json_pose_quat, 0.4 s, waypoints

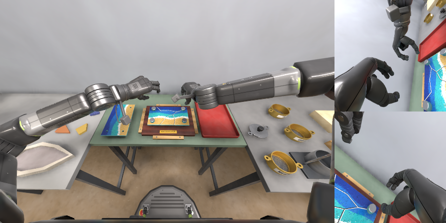R 535 -95 137, 34 5 -94, 93 13 34, 42, tips 15 18 125, 24 75 126, 6 75 125, -10 40 66, -21 39 60. L 500 73 194, 62 -24 -75, -31 80 -51, 42, tips 15 -18 125, 24 -75 126, 6 -75 125, -10 -40 66, -21 -39 60. Base. Head 0 46. Camera 90 1 528, 67 0 -75, 0 -100 0
{"right": {"position": [0.535, -0.095, 0.137], "rotation": [0.113, 0.647, 0.742, 0.131], "gripper": 0.042, "thumb": [0.015, 0.018, 0.125], "index": [0.024, 0.075, 0.126], "middle": [0.006, 0.075, 0.125], "ring": [-0.010, 0.040, 0.066], "little": [-0.021, 0.039, 0.060]}, "left": {"position": [0.500, 0.073, 0.194], "rotation": [0.286, -0.237, 0.905, -0.207], "gripper": 0.042, "thumb": [0.015, -0.018, 0.125], "index": [0.024, -0.075, 0.126], "middle": [0.006, -0.075, 0.125], "ring": [-0.010, -0.040, 0.066], "little": [-0.021, -0.039, 0.060]}, "base": [0.000, 0.000, 0.000], "head": [0.000, 0.806]}

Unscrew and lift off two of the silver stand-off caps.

{"right": {"position": [0.535, -0.097, 0.136], "rotation": [0.107, 0.665, 0.729, 0.126], "thumb": [0.015, 0.019, 0.124], "little": [-0.021, 0.039, 0.059]}, "left": {"position": [0.452, 0.078, 0.134], "rotation": [0.058, -0.308, 0.937, -0.153], "thumb": [0.015, -0.019, 0.124]}}
